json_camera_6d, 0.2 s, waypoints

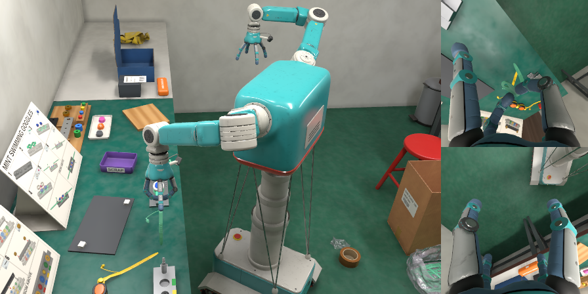R 152 -440 2094, -3 84 55, -96 13 -26, 126, tips 0 -73 123, 72 0 123, 0 72 123, -72 0 123. L -187 166 1349, 0 96 28, 99 -4 14, 7, tips 0 10 111, 89 0 114, 0 -10 111, -100 0 105. Base. Camera 1043, 4 -83 -55
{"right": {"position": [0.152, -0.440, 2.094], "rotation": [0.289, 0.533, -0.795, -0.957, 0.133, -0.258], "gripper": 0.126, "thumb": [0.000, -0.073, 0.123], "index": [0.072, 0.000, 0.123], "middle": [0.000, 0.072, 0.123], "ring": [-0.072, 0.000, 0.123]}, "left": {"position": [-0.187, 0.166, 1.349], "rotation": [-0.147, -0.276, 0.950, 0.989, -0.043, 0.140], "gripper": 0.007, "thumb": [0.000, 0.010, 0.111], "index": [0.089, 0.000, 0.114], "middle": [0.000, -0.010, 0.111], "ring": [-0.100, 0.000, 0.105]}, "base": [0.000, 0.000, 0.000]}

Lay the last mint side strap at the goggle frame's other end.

{"right": {"position": [0.151, -0.440, 2.095], "rotation": [0.294, 0.532, -0.794, -0.955, 0.141, -0.259], "gripper": 0.126, "thumb": [0.000, -0.073, 0.123], "index": [0.072, 0.000, 0.123], "middle": [0.000, 0.072, 0.123], "ring": [-0.072, 0.000, 0.123]}, "left": {"position": [-0.199, 0.171, 1.428], "rotation": [-0.145, -0.425, 0.894, 0.989, -0.043, 0.139], "gripper": 0.000, "thumb": [0.000, 0.007, 0.108], "index": [0.093, 0.000, 0.111], "middle": [0.000, -0.006, 0.108], "ring": [-0.100, 0.000, 0.105]}, "base": [0.000, 0.000, 0.000]}
